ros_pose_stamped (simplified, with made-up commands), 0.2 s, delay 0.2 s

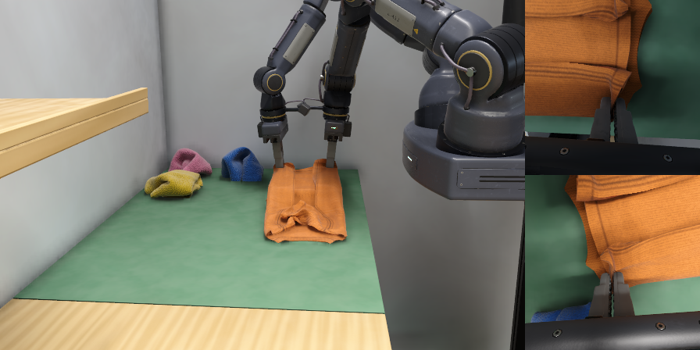R 479 -230 851, -10 -10 -99, 11 99 -11, 3. L 344 -231 852, 9 -4 -100, -1 -100 4, 4. Base. Camera 350 1221 1192, 12 -96 -25, -99 -12 -2
right_pose: {position: {x: 0.4790, y: -0.2302, z: 0.8512}, orientation: {x: -0.059, y: -0.996, z: 0.055, w: 0.047}}
right_gripper: {position: 0.0028}
left_pose: {position: {x: 0.3436, y: -0.2311, z: 0.8520}, orientation: {x: 0.999, y: -0.003, z: 0.045, w: 0.019}}
left_gripper: {position: 0.0043}
base: {forward: 0.0000, left: 0.0000, turn_left: 0.000}

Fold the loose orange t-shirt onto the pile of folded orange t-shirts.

right_pose: {position: {x: 0.4792, y: -0.2416, z: 0.8595}, orientation: {x: -0.059, y: -0.996, z: 0.055, w: 0.048}}
right_gripper: {position: 0.0056}
left_pose: {position: {x: 0.3428, y: -0.2413, z: 0.8605}, orientation: {x: 0.999, y: -0.002, z: 0.045, w: 0.020}}
left_gripper: {position: 0.0063}
base: {forward: 0.0000, left: 0.0002, turn_left: 0.000}
